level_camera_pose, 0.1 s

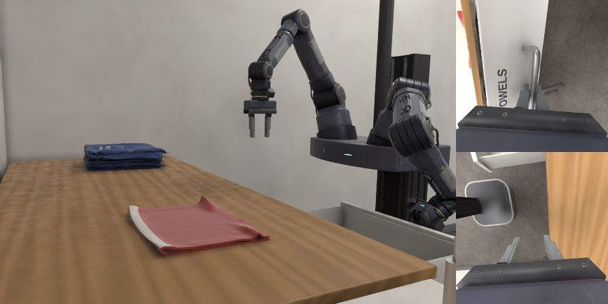R 116 104 1419, 1 100 0, -91 1 -41, 49. L 513 391 1087, -74 57 -34, 52 82 25, 12. Base. Camera 1086, 0 12 99, 100 -1 0
R529526605501600500409501459049 L628598522426557466552582525012 B500500500

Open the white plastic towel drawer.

L630598522426558465552582525000
